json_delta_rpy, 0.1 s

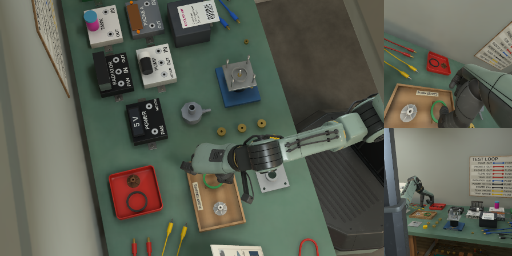R 595 -164 81, 1 0 -100, 64 -77 1, 34, tips 20 19 135, 21 93 136, 8 52 90, -13 48 80. Base. Camera 881 160 1591, -20 -29 -94, -83 56 1

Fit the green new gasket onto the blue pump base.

{"arm": {"position": {"x": -4.7, "y": 1.4, "z": -6.2}}}
